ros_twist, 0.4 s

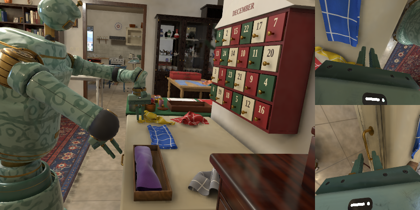R 432 -48 698, 60 1 -80, 80 1 60, 26. L 537 140 806, 7 0 -100, -100 1 -7, 12. Base. Camera 481 -964 1118, 12 97 -21, 99 -11 6

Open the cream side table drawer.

right_twist: {linear: {x: 0.016, y: 0.000, z: -0.029}, angular: {x: 0.00, y: 0.00, z: 0.00}}
right_gripper: {position: 0.026}
left_twist: {linear: {x: 0.000, y: 0.000, z: 0.000}, angular: {x: 0.00, y: 0.00, z: 0.00}}
left_gripper: {position: 0.012}
cmd_vel: {linear: {x: 0.000, y: 0.000}, angular: {z: 0.000}}
